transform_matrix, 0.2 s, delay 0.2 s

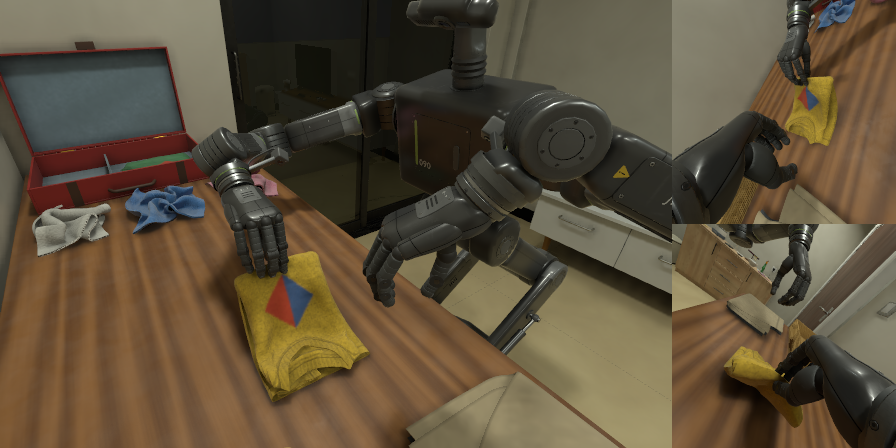R 534 62 117, 0 39 -92, 0 92 39, 4, tips 16 34 125, 22 53 126, 3 53 126, -13 48 122, -28 49 109. L 450 270 183, 0 0 -100, -76 65 0, 30, tips 15 -24 124, 21 -69 125, 4 -69 125, -12 -70 122, -28 -72 109. Base. Camera 713 511 471, -47 -72 -51, -84 55 0
right matrix: -1.000 0.005 0.001 0.534 0.005 0.920 0.391 0.062 0.001 0.391 -0.920 0.117; gripper: 0.004; thumb: 0.016 0.034 0.125; index: 0.022 0.053 0.126; middle: 0.003 0.053 0.126; ring: -0.013 0.048 0.122; little: -0.028 0.049 0.109
left matrix: -0.645 -0.764 0.004 0.450 -0.764 0.645 0.000 0.270 -0.002 -0.003 -1.000 0.183; gripper: 0.030; thumb: 0.015 -0.024 0.124; index: 0.021 -0.069 0.125; middle: 0.004 -0.069 0.125; ring: -0.012 -0.070 0.122; little: -0.028 -0.072 0.109
base: 0.000 0.000 0.000

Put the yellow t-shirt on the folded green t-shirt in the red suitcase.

right matrix: -1.000 0.006 -0.002 0.534 0.005 0.931 0.364 0.082 0.004 0.364 -0.931 0.149; gripper: 0.000; thumb: 0.017 0.053 0.118; index: 0.020 0.040 0.121; middle: 0.004 0.046 0.123; little: -0.027 0.049 0.109
left matrix: -0.645 -0.764 0.004 0.450 -0.764 0.645 0.001 0.270 -0.003 -0.003 -1.000 0.182; gripper: 0.031; index: 0.021 -0.070 0.126; middle: 0.004 -0.070 0.125; little: -0.028 -0.071 0.109
